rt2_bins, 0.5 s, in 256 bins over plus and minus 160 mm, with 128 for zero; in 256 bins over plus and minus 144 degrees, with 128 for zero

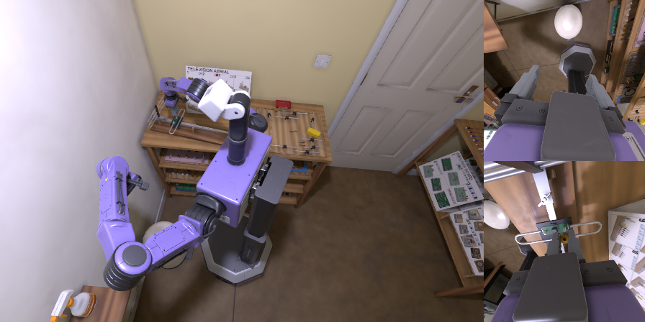R 618 -365 130, 0 0 -100, 20 -98 0, 18. L 380 251 323, 0 0 -100, 0 -100 0, 94. Base. Camera -140 479 1233, 18 -53 -83, -91 -41 6

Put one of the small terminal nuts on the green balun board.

0 128 128 125 128 128 128 255 128 128 128 128 128 128 0 128 128 128
